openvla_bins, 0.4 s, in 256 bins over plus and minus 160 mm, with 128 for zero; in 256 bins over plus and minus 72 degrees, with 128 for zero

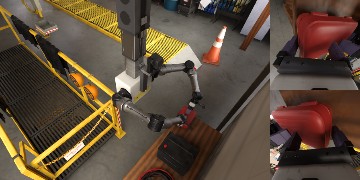R 441 290 1511, 31 26 91, -53 85 -6, 94. L 530 204 1584, -30 87 40, -54 19 -82, 94. Base. Camera 1363, -1 -65 -76

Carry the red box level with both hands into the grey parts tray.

132 125 131 128 128 128 255 124 131 125 128 128 128 254 128 128 128
